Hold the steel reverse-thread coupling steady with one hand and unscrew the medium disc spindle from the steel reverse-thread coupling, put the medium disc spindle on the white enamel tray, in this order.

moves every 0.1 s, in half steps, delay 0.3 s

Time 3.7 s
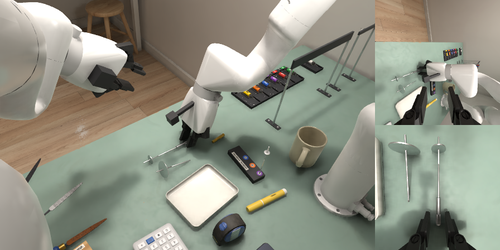C545 R509662397474595481440500580019e595534389 L476597383556564552558425531037e476525257

hold
hold
hold
hold
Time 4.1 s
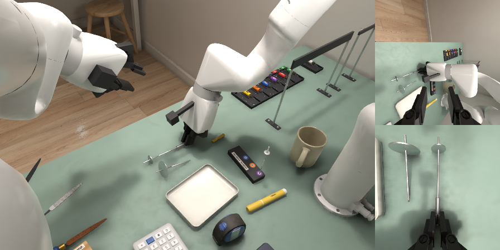C545 R509662397474595480440500580008e595534389 L476597383556564552558425531037e476525257

R500482500499500503500 L500500500486484487500
R500460500496500505500 L500500500471466473500
R498430501492498509500 L500500500452446456500
R497416504486496515500e559482471 L500500500441432444500
R493416513481494522500 L498500501435424438500
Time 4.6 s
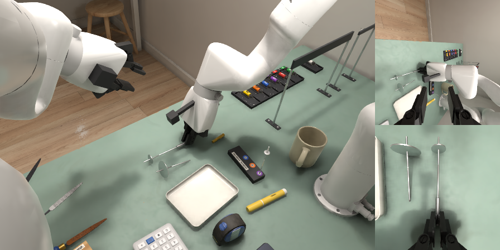C545 R509659397473594480440500580008e598533387 L476597383556564552549424542037e476525257

R489424522475494528500 L500500500431420435500
R487430530471492530500 L500500500431420435500
R484432532472492532500 L502500499431422435500
R484436532472492532500 L497500499431422435500
